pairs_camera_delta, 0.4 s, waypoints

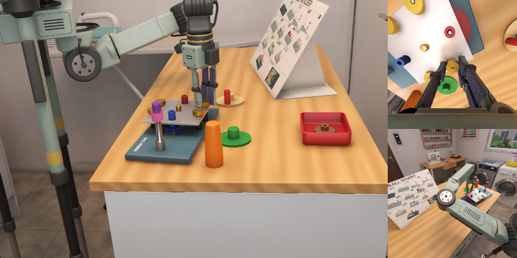R 25 -78 1175, 6 92 39, 69 -33 65, 26. Base. Camera 473, -6 -92 -40

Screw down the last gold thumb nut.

position x=+0 y=+0 z=+0 rotation rx=+1.2 ry=+16.2 rz=+7.1 grip=-7 | base forward=+0 left=+0 turn_left=+0.0
